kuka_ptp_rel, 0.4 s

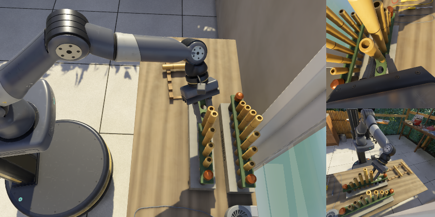R joints -2 60 45 138 -70 -88, 715 -116 153, 17 -62 -77, -97 -24 -2, 31. Torso joints 478. Base. Camera 508 -436 903, 9 44 -89, 99 -15 3

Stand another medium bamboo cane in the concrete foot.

PTP_REL {A1 -4.48, A2 -5.38, A3 6.97, A4 -3.47, A5 2.31, A6 19.01}
